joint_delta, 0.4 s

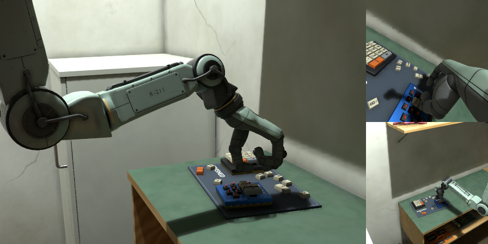R joints -5 2 102 -16 -70 25, 589 6 66, 0 -2 -100, 94 -33 0, 8, tips 22 37 129, 24 76 131, 8 52 90, -13 48 80. Torso joints 761. Camera 62 -713 394, 42 88 -23, 90 -44 -2

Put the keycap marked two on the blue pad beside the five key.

R579605346603584259499t500500500i500500500m500500500r500500500
